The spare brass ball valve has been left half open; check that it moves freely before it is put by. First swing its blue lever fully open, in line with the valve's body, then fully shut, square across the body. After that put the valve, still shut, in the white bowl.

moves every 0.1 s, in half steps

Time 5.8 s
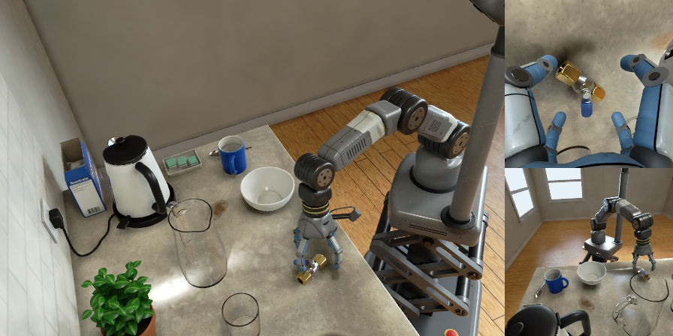C542 R514726423499598479431484429094t500446623i553500623m500553623r447500623e569667477

R520508469
R521512474502500499500
R521512481
R523504484
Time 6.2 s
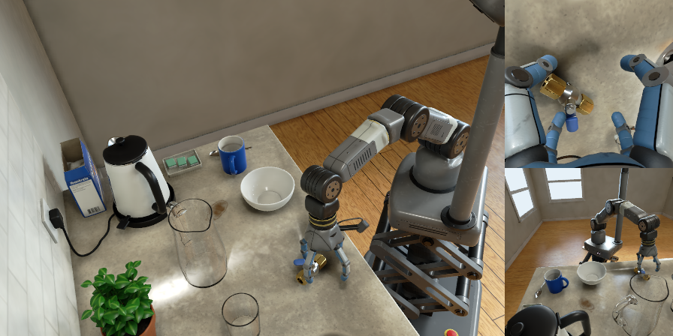C542 R518729417500598480431485429094t500446623i553500623m500553623r446500623e570670474

R523498484
R525496483
R522498482
R522498482
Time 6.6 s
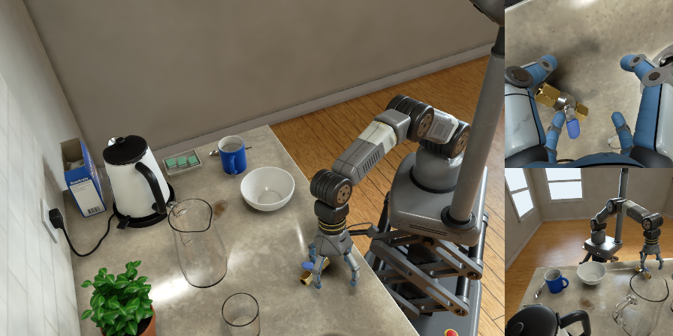C542 R523729413500598480431485429094t500446623i553500623m500553623r446500623e572669472

R521498485r502500500
R516494491r501500500
R508490497
R501488502
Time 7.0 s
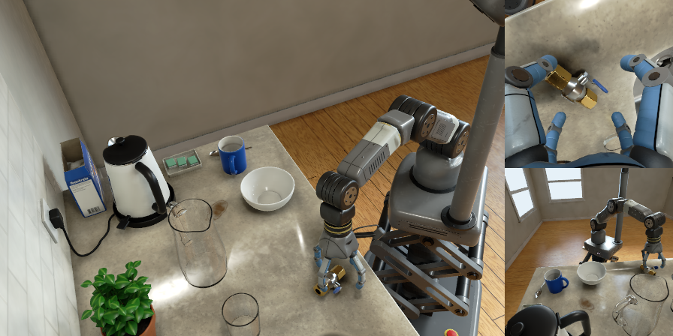C542 R525727411500598480431485429094t500446623i553500623m500553623r446500623e573669471

R498490504
R498494504
hold
hold
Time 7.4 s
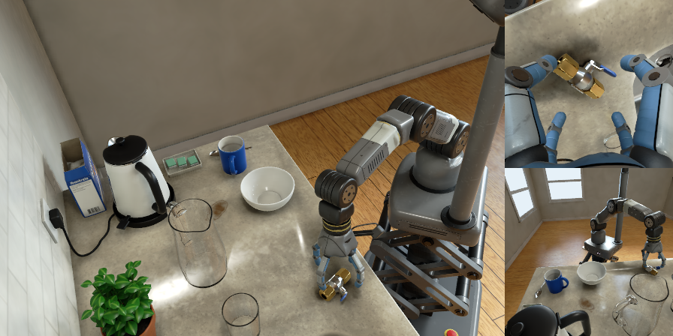C542 R524727411500598480431485429094t500446623i553500623m500553623r446500623e573669471

hold
hold
R500506503505500497500
R497518502510500490500
R497532502515500487500
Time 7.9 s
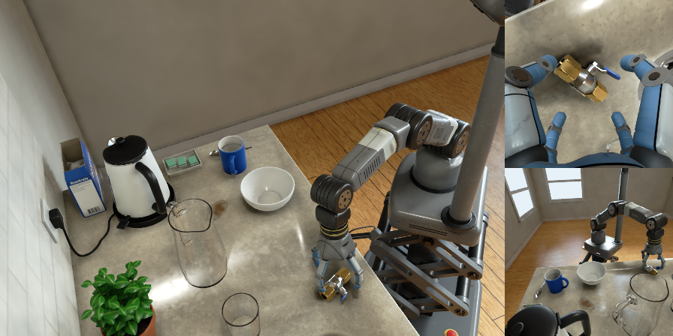C542 R524730412505599484431492429094t500446623i553500623m500553623r446500623e571672469

R497540502515500487500
R500542503509500492500
R502538503
R504528502
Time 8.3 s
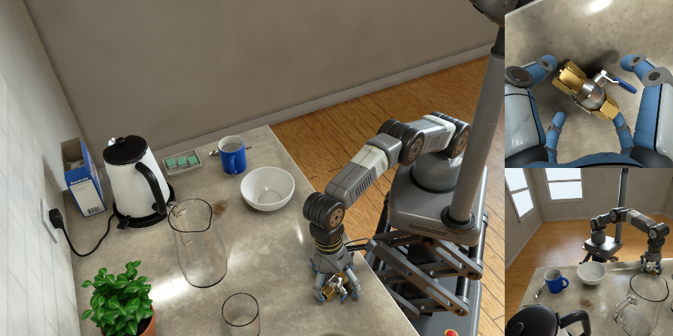C542 R523739412510599490430500428094t500446623i553500623m500553623r446500623e567681466

R503516500
R503508500
hold
hold
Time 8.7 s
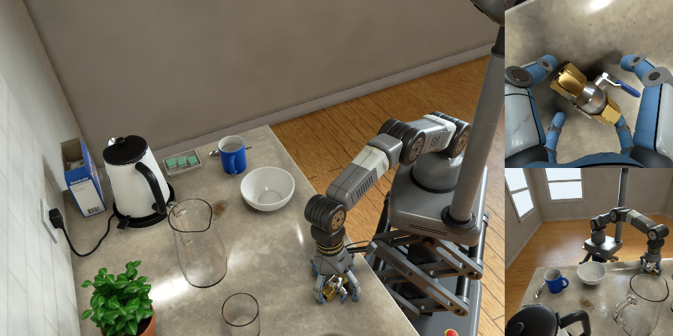C542 R523740412509599490430499428094t500446623i553500623m500553623r447500623e567681465

R503500500t500505500i495500500m500495500r505500501
R504494502t500507500i490500500m500490500r512500500
Rt500518499i474500497m500474497r528500497
R504496502499500498500t500530494i458500488m500458488r543500488
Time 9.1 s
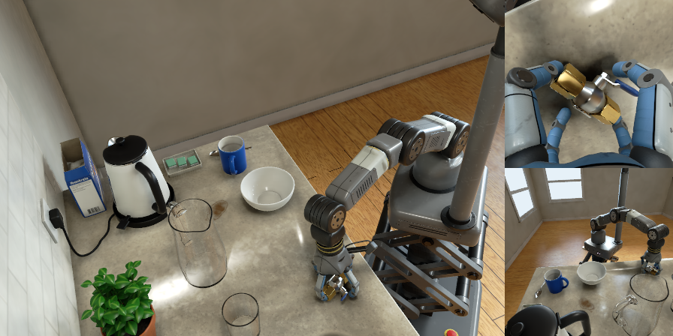C542 R524739412510599490430500428072t500456623i538500622m500542623r464500622e567680465

Rt500533489i456500481m500455481r544500481
Rt500530490i469500486r529500486
R501496502t500534486i466500482m500448471r528500485
Rt500533487
Ri466501482m500450474r528501486
